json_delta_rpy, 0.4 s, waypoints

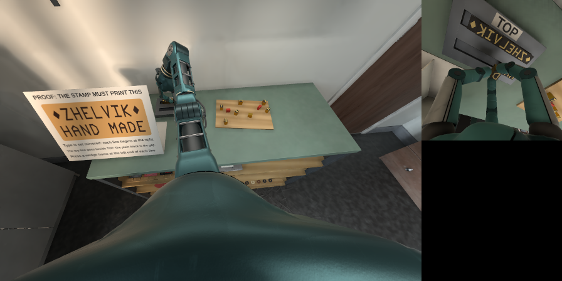R 656 126 76, 0 0 -100, 0 -100 0, 15, tips 0 -10 148, 16 9 152, -17 10 151. Base. Camera 97 -7 599, 50 -5 -86, -11 -99 0

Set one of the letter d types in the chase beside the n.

{"arm": {"position": {"x": -0.9, "y": 0.1, "z": -8.1}, "rotation": {"roll": 0.1, "pitch": 0.0, "yaw": 0.1}, "grip": 0.01, "thumb": {"thumb_x": 0.0, "thumb_y": -0.1, "thumb_z": 0.3}, "index": {"index_x": -11.8, "index_y": -6.3, "index_z": -5.9}, "middle": {"middle_x": 12.1, "middle_y": -6.5, "middle_z": -6.1}}}
